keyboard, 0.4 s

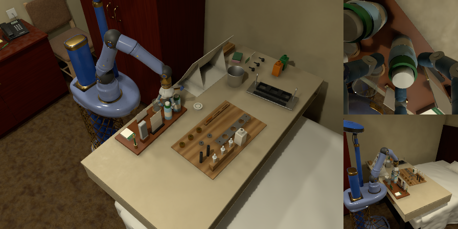R -90 1328 1286, 0 100 0, -37 0 -93, 52, tips 0 -34 146, 30 17 147, -30 17 146. Base. Camera 2332, -4 74 67, 100 5 0

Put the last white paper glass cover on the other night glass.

> d2 r17 w1 q1 thumb 0 -1 0 middle -2 1 0
